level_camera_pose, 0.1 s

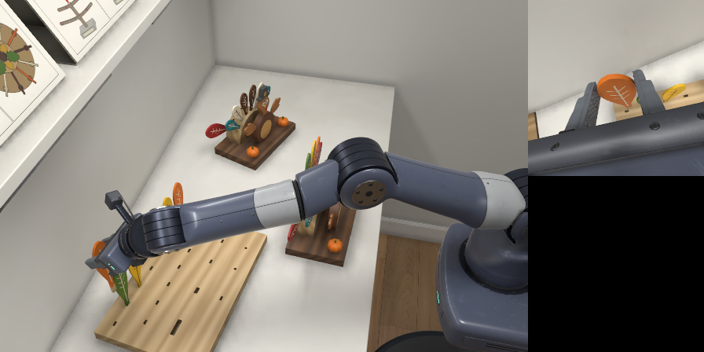R -322 831 681, -69 65 31, 38 -4 92, 43. Base. Camera 1096, 0 68 74, 100 0 0
R420708420431565531538496592043 B500500500

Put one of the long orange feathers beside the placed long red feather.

R425697422432565534539493592032
